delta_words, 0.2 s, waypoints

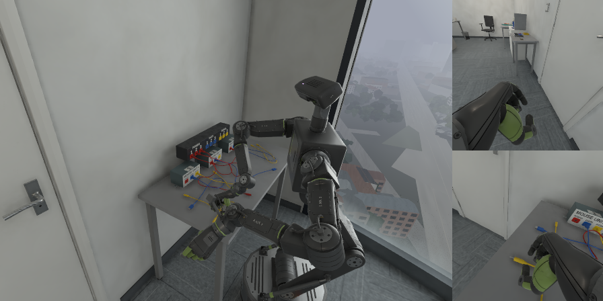R 2 817 889, -16 92 -36, -91 0 41, 12, tips 18 28 106, 17 66 108, 7 44 74, -10 41 66, -21 39 59. L -104 698 577, -56 77 31, 47 0 88, 12, tips 17 -28 106, 18 -66 108, 7 -44 74, -10 -41 66, -21 -39 60. Base. Camera 1609, 2 46 89, 100 -5 0

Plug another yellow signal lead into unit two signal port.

R right 1 down 7 near 1 tipaway 0 open 1t501499500i500500500m500500500r500500500l500500499 L right 0 tipaway 0t500500500m500500500r500500500l500500500 B500500500
